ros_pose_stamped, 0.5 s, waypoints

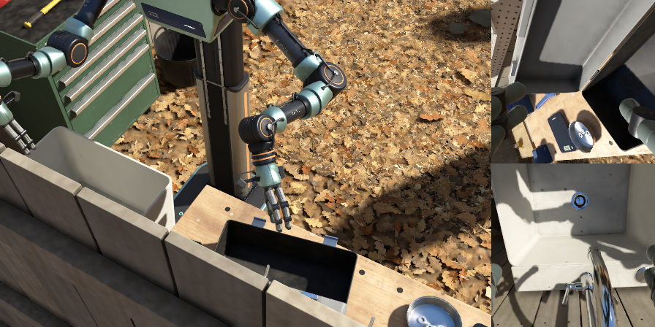R 655 -236 1207, 0 0 -100, 0 100 0, 126, tips 0 -75 146, 12 74 147, -12 74 147. L 544 596 1239, 49 52 -70, -48 -52 -71, 85, tips 0 52 146, 12 -50 147, -12 -50 147. Camera 1220 936 2376, -54 -34 -77, -50 86 -3
right_pose: {position: {x: 0.6547, y: -0.2361, z: 1.2066}, orientation: {x: 0.000, y: -1.000, z: 0.001, w: 0.001}}
right_gripper: {position: 0.1261}
right_thumb: {thumb_x: 0.0000, thumb_y: -0.0749, thumb_z: 0.1456}
right_index: {index_x: 0.0115, index_y: 0.0736, index_z: 0.1467}
right_middle: {middle_x: -0.0115, middle_y: 0.0736, middle_z: 0.1467}
left_pose: {position: {x: 0.5445, y: 0.5961, z: 1.2388}, orientation: {x: -0.859, y: 0.337, z: -0.143, w: 0.359}}
left_gripper: {position: 0.0848}
left_thumb: {thumb_x: 0.0000, thumb_y: 0.0517, thumb_z: 0.1457}
left_index: {index_x: 0.0115, index_y: -0.0504, index_z: 0.1470}
left_middle: {middle_x: -0.0115, middle_y: -0.0501, middle_z: 0.1466}

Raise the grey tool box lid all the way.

right_pose: {position: {x: 0.6569, y: -0.2363, z: 1.2053}, orientation: {x: 0.000, y: -1.000, z: 0.001, w: 0.000}}
left_pose: {position: {x: 0.5470, y: 0.5963, z: 1.2378}, orientation: {x: -0.860, y: 0.337, z: -0.141, w: 0.356}}
left_gripper: {position: 0.0855}
left_thumb: {thumb_x: 0.0000, thumb_y: 0.0521, thumb_z: 0.1456}
left_index: {index_x: 0.0115, index_y: -0.0507, index_z: 0.1470}
left_middle: {middle_x: -0.0115, middle_y: -0.0510, middle_z: 0.1464}
